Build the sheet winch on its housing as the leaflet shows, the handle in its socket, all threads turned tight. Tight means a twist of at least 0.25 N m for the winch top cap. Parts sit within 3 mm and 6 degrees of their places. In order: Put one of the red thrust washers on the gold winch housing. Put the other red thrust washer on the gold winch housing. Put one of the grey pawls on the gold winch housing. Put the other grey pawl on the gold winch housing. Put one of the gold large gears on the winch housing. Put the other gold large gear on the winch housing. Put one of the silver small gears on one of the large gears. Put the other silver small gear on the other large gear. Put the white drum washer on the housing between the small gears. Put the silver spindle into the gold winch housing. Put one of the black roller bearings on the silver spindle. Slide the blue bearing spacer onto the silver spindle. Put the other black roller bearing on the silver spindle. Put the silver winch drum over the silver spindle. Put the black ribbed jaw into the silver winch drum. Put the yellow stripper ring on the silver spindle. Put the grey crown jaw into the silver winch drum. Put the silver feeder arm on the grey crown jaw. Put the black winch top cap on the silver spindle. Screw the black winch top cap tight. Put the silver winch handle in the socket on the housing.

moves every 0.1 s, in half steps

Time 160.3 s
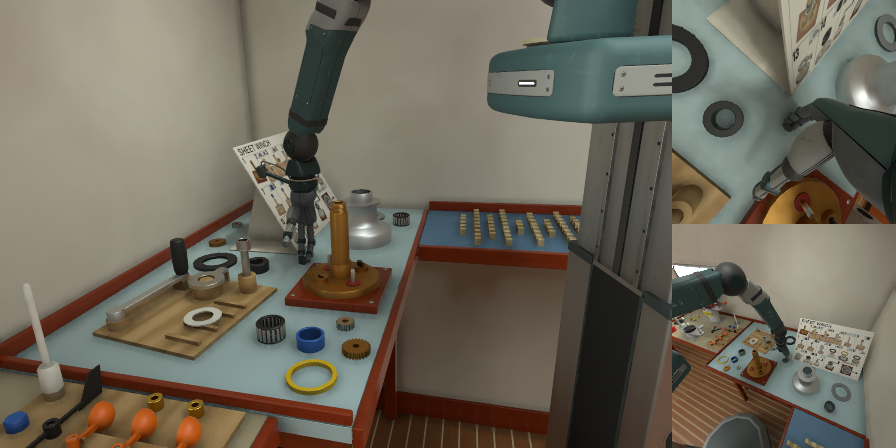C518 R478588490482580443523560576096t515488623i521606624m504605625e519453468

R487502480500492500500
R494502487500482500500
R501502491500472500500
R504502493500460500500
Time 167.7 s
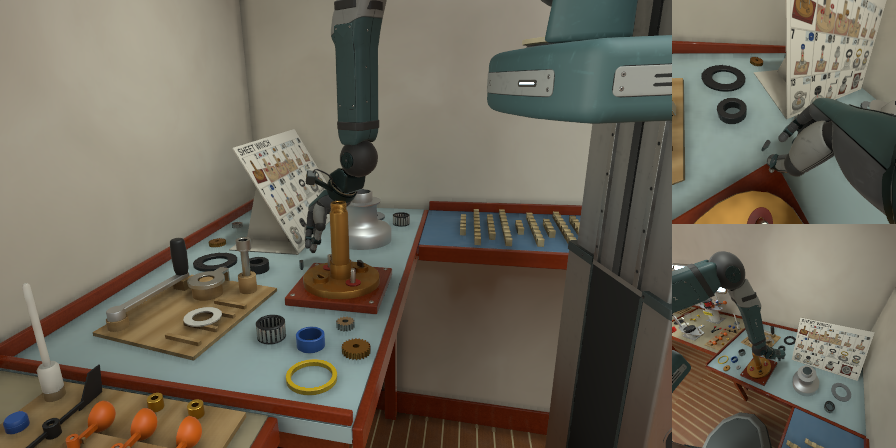C518 R488585490467592479472512595015t515526624i515568626m506543574e522447469

R506514494490532527500
R504510498494520517500
hold
hold
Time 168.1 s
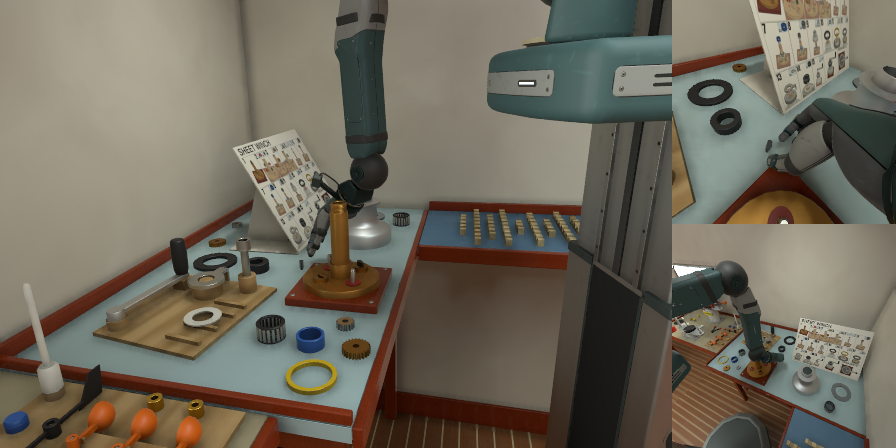C518 R488587490452585481486514598015t515526625i515568625m506543574e522452470

hold
R490502505
R479506508500498500500
R473512509
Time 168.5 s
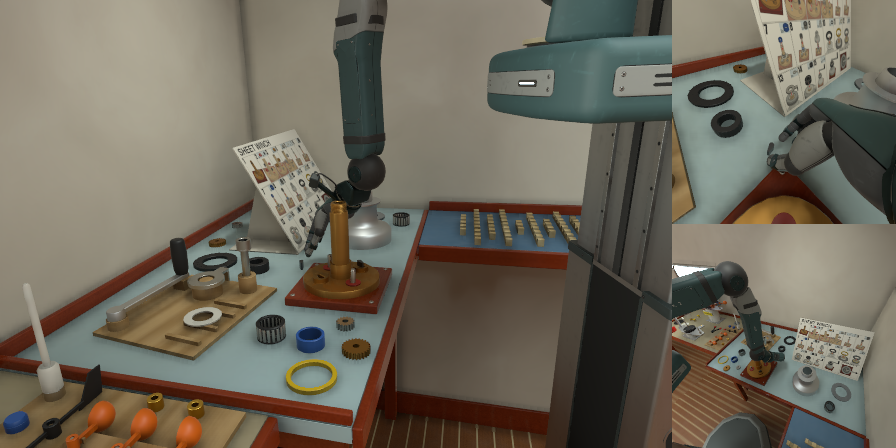C518 R486588491452585481486514598015t515526625i515568625m506543574e521452470

R476518509500498500500
R487524506
R496528502
R499526502
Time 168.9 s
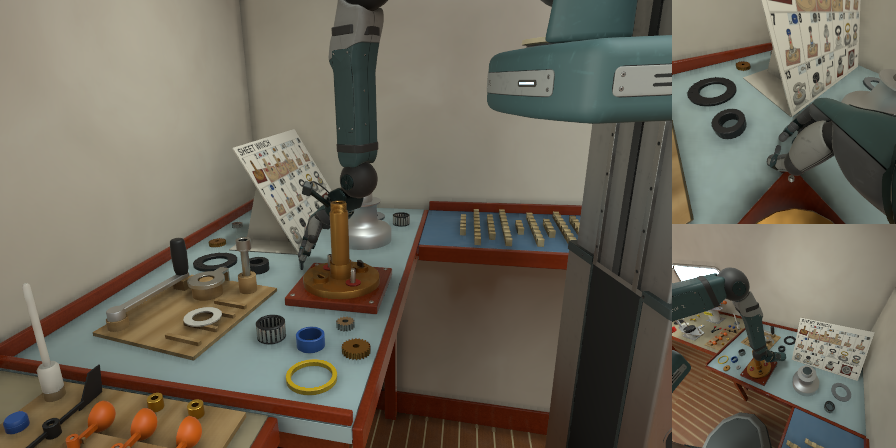C518 R482592492452585480485514598015t515526625i515568625m506543574e521457469

R500522500
R500512500
hold
hold
Rt500506500i500496500
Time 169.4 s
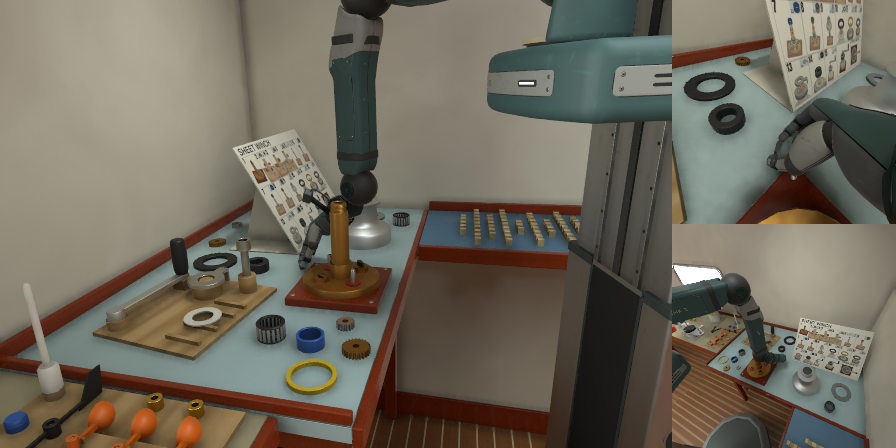C518 R482595492452585480485514598015t515526625i515568625m506543574e520460470

hold
Rt500506500i500496500
Rt500505500i500496500
Rt500505500i500496500
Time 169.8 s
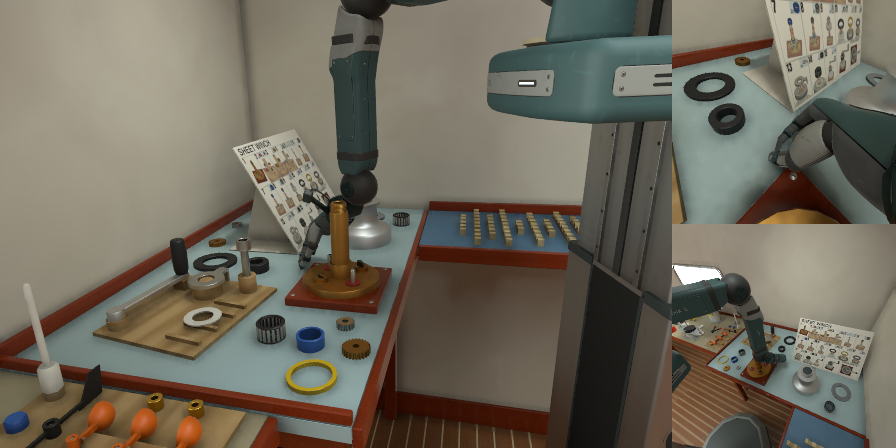C518 R482595492452585480485514598007t515532625i515564625m506543574e520460470

Rt500503499i500498499
Rt501505498i501495498m500500497
hold
Rt501506498i501494499m500500497
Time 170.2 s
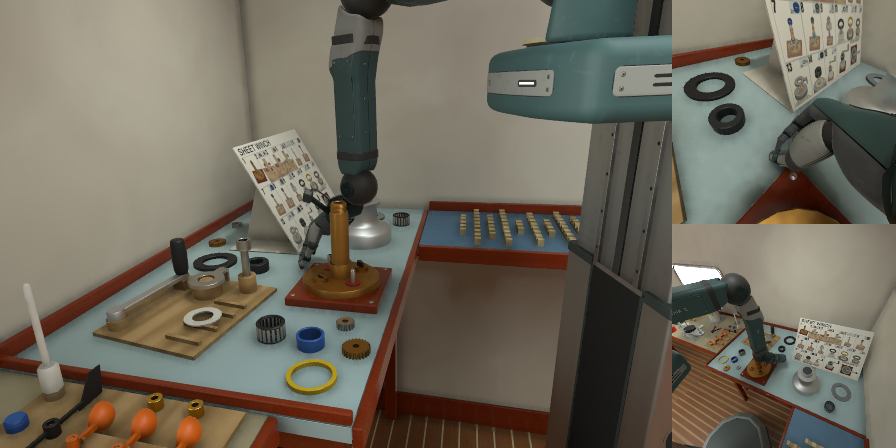C518 R482595492452585480485514598006t515533624i516563625m506544572e520460470

Rt500506498m500500497
Rm500500497
hold
Rt500506499m500500497
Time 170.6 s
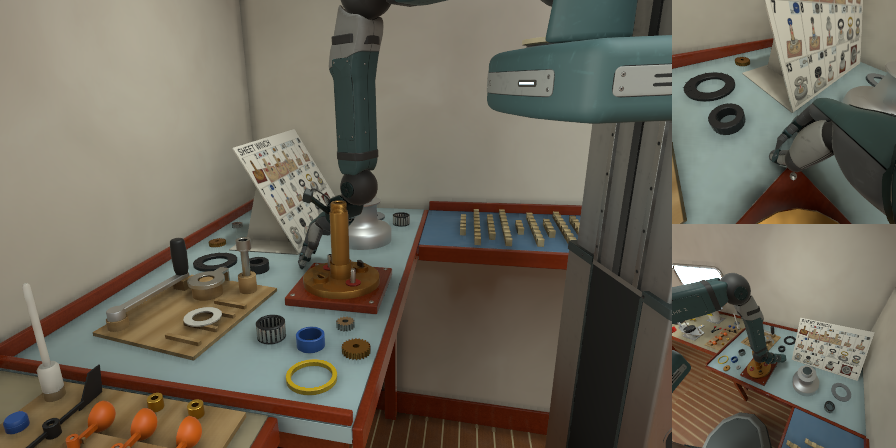C518 R482595492452585480485514598005t515534624i516563626m506544569e520460470

hold
hold
hold
hold
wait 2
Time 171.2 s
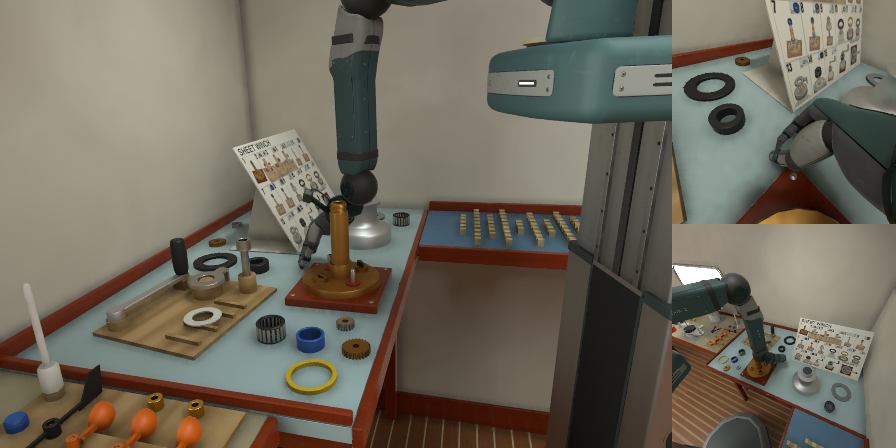C518 R482595492452585480485514598005t515534625i516563626m506544567e520460470

R500486500
R500470500
R500458500
R500454500
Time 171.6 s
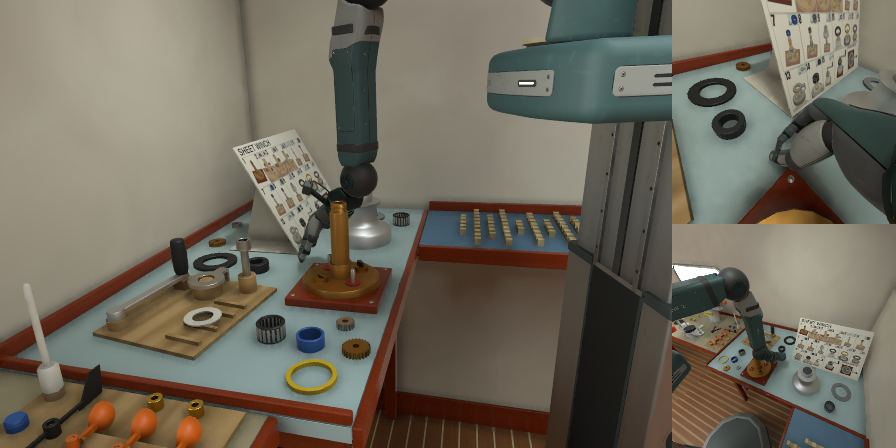C518 R482590492452585480485514598005t515534624i516563626m506544567e521455469

R500454500
R498458499
R498474499
hold
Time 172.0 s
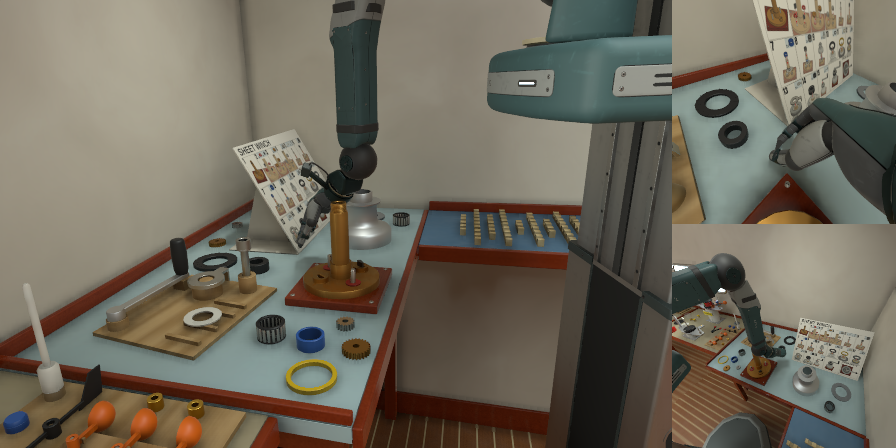C518 R482582492452585480485514598005t515534624i516563626m506544567e522447469

hold
R500500500
B501500500
B510500500
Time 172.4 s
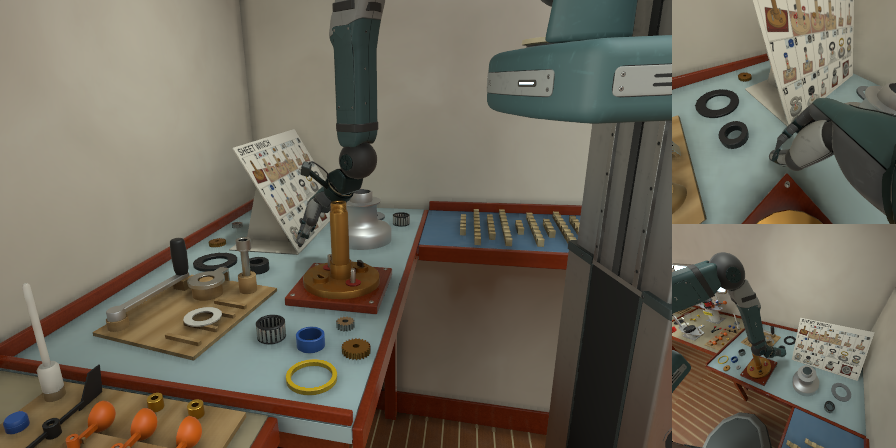C518 R482582492452585480485514598005t515534624i516563626m506544567e522447469

B525500500
B540500501
B546500501
B543500501
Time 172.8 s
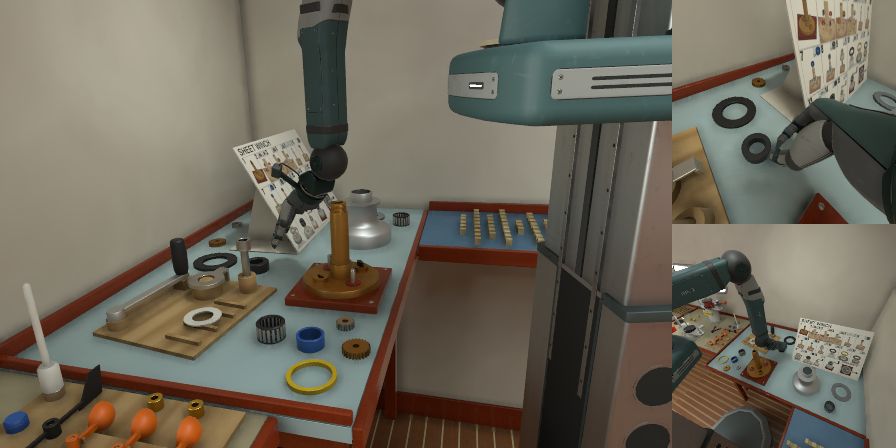C518 R465582492452586480485514598005t515534624i516563626m506544567e508447468

B531500501
hold
hold
hold
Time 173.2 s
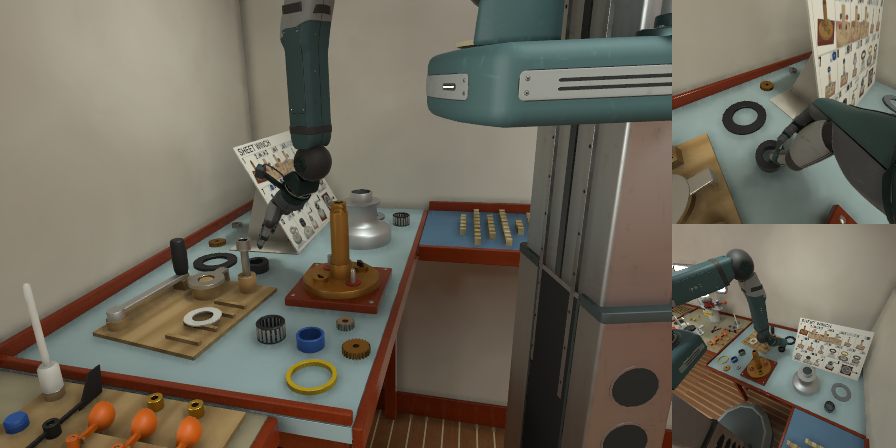C518 R460582491452585480484514598005t515534624i516563626m506544567e499447468

hold
hold
hold
hold
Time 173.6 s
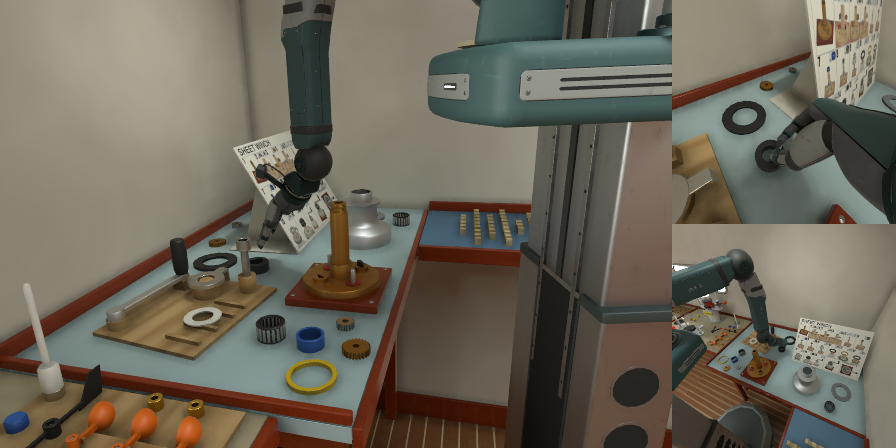C518 R460582491452585480484514598005t515534624i516563626m506544567e500447468

hold
hold
R500500500501498498500
R505492496502490489500t501505498
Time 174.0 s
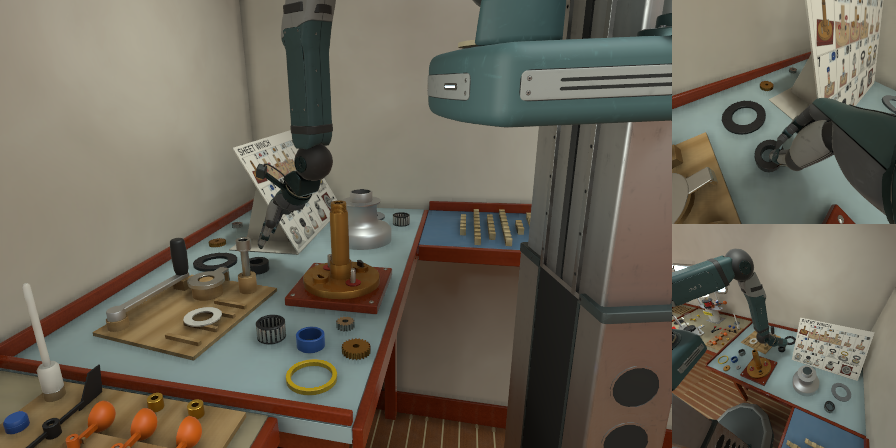C518 R461582491453586480483514598005t515534624i516563626m506544567e500447468

R509486494503480480500
R511480490505470473500
R512480488505462465500
R511480486503456464500
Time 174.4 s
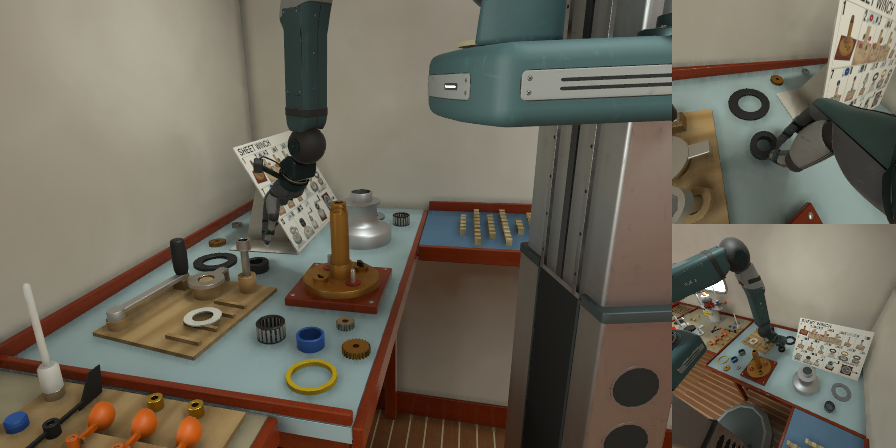C518 R464578489478594475464516592005t515534624i516563626m506544567e501439467

R511480486501454463500
R510482487499454464500
R509484489498454466500
R510486487496454469500
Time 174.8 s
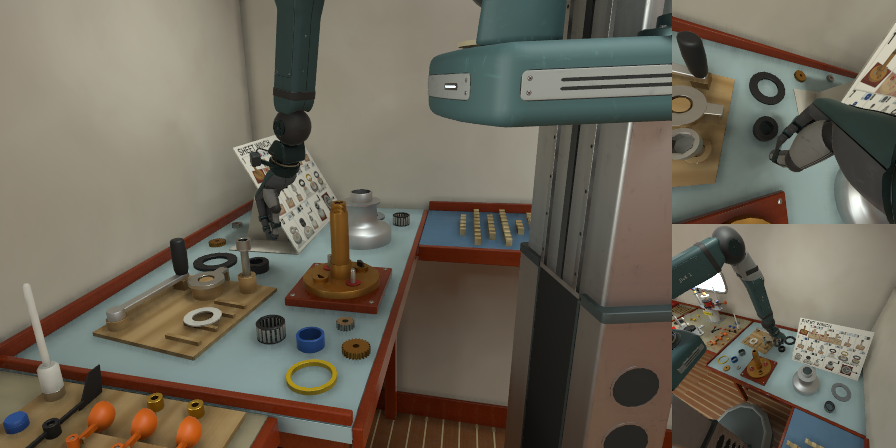C518 R467575486510595472441529576005t515534624i516563626m506544567e502433464

R510486487495452471500
R508488486495450471500
R508490486492450471500
R508492486490450475500
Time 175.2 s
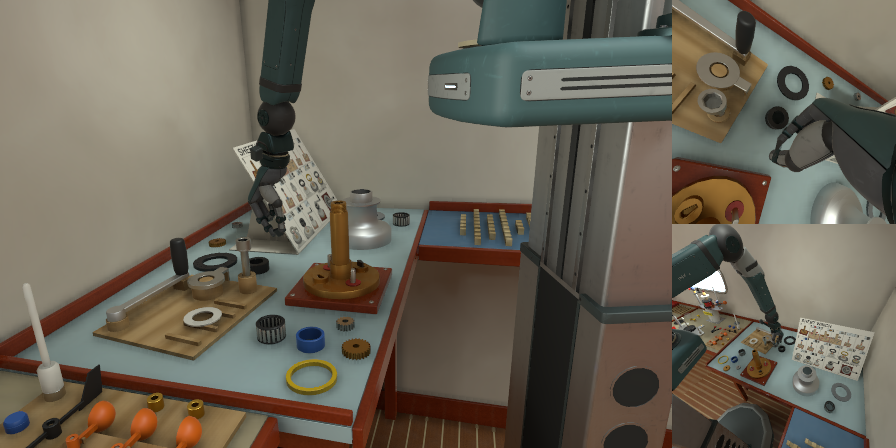C518 R471572484539589476426546550005t515534624i516563626m506544567e501431462

R508492486489450477500
R508492486487450475500
R508494486486450477500
R509496485485450479500
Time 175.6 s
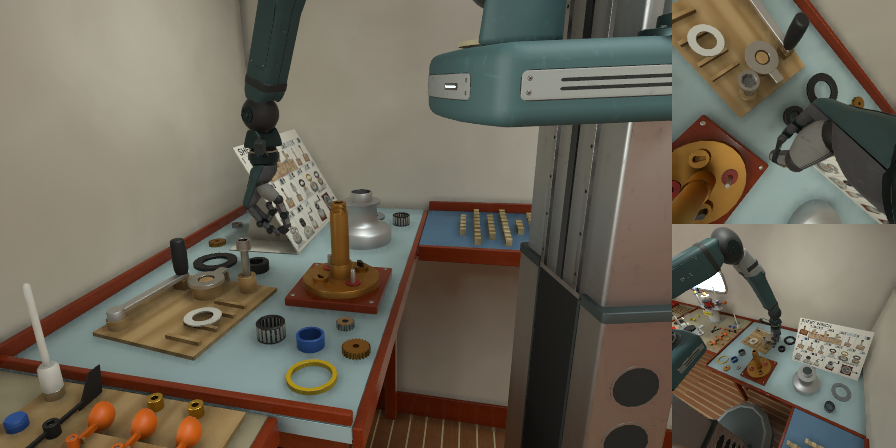C518 R473570481560579487423561516005t515534624i516563626m506544567e499434461

R511496486482450480500
R511496486481450481500
R509498485480450483500
R511498483477450484500
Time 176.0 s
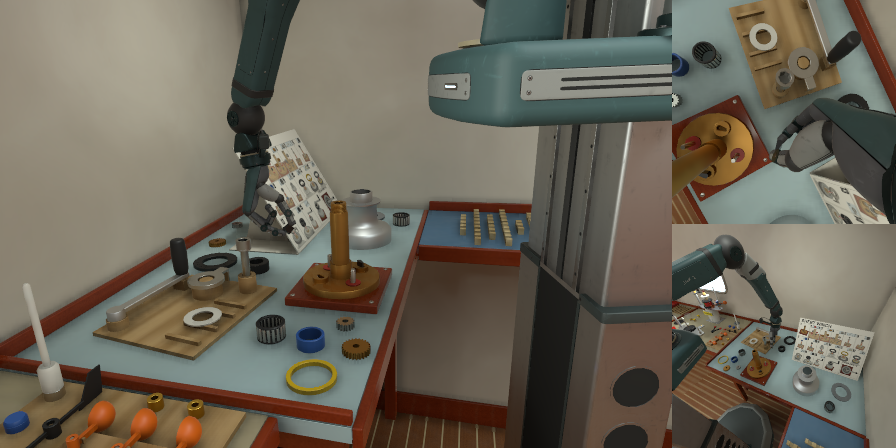C518 R476569479572570500432570480005t515534624i516563626m506544567e496438460

R512500484476450485500
R512500484475450487500
R512500484472452488500
R513502482472452488500
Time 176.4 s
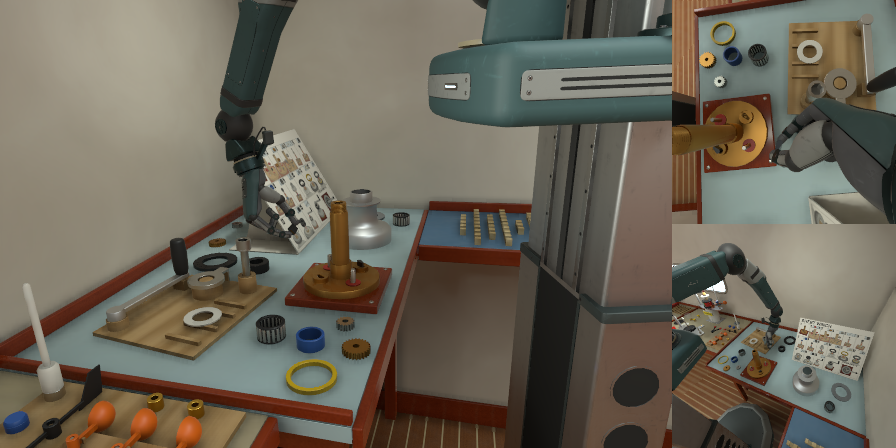C518 R479569476575564515452569445005t515534624i516563626m506544567e494443459

R514504481470452488500
R514504481469454490500
R514504481468454492500
R514506481466456493500
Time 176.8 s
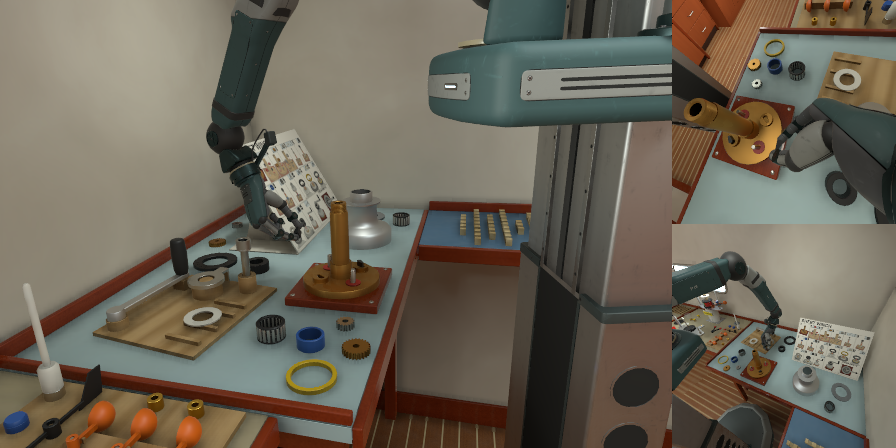C518 R482570472572564525480555419005t515534624i516563626m506544567e491450457

R515508479465456495500
R515510479464456494500
R516510477463458496500
R519512477460460496500
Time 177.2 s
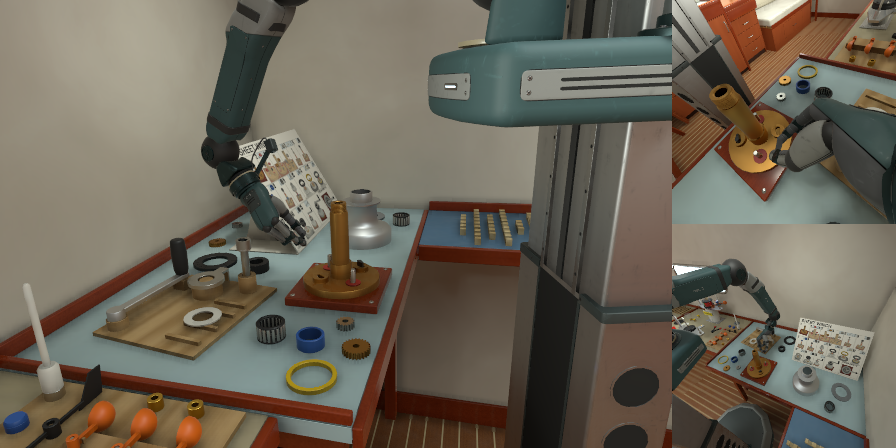C518 R485572468566570529509531405005t515534624i516563626m506544567e489455455

R519514477459460498500
R521520473458460500500
R521522470460462501500
R524526468458464503500
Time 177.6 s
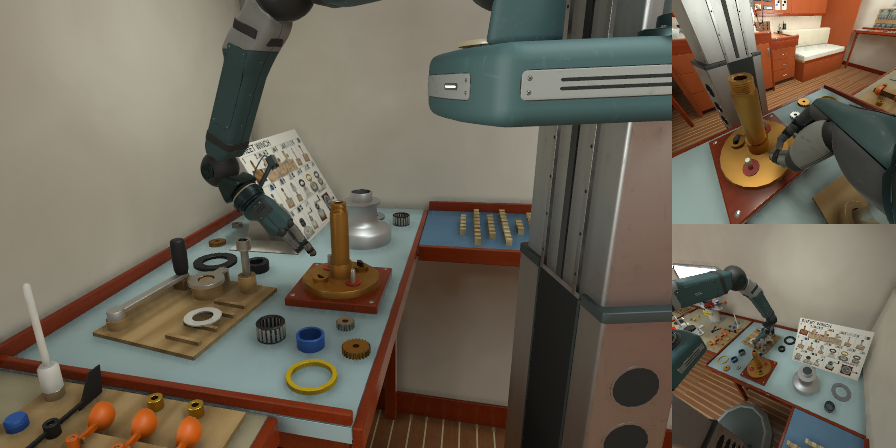C518 R489577462558578525536503407005t515534624i516563626m506544567e487461453

R526528469460466504500
R520530475469474504500
R512526484481484505500
R506516494492492502500
